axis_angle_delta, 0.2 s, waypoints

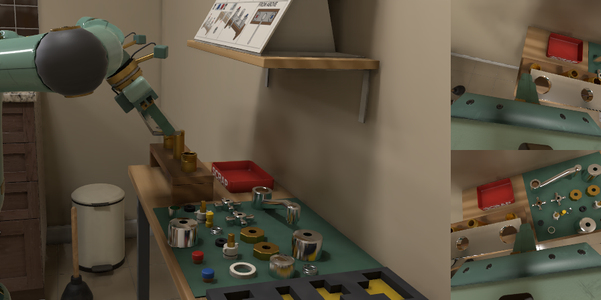R 495 -194 161, 61 -3 -79, -2 -100 2, 0. L 499 83 167, 62 3 -78, 1 -100 -3, 0. Base. Camera 298 -1183 385, 30 92 -25, 95 -30 4

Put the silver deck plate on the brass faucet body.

right position: 0.1 0.7 0.1; rotation: 0.67 -0.18 0.72 1.8
left position: -0.1 -0.7 0.0; rotation: -0.86 0.08 -0.50 1.7
base: 0.0 0.0 0.0
